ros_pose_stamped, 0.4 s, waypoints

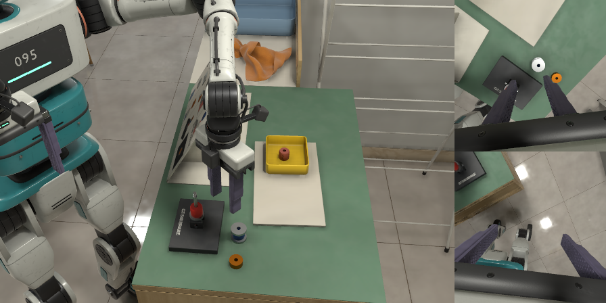R 338 -158 278, 0 0 -100, 0 -100 0, 128. L 535 156 126, -1 0 -100, 99 -16 -1, 54. Base. Camera 1024 -371 892, -50 55 -66, 75 66 -2
right_pose: {position: {x: 0.3375, y: -0.1578, z: 0.2778}, orientation: {x: 1.000, y: 0.000, z: 0.000, w: 0.000}}
right_gripper: {position: 0.1280}
left_pose: {position: {x: 0.5351, y: 0.1562, z: 0.1260}, orientation: {x: -0.761, y: -0.648, z: 0.004, w: 0.003}}
left_gripper: {position: 0.0537}
base: {forward: 0.0000, left: 0.0000, turn_left: 0.000}

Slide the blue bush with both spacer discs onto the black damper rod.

right_pose: {position: {x: 0.3375, y: -0.1579, z: 0.2777}, orientation: {x: 1.000, y: 0.000, z: 0.000, w: 0.000}}
left_pose: {position: {x: 0.5621, y: 0.1672, z: 0.0722}, orientation: {x: -0.762, y: -0.648, z: 0.001, w: -0.001}}
base: {forward: -0.0002, left: 0.0001, turn_left: 0.000}
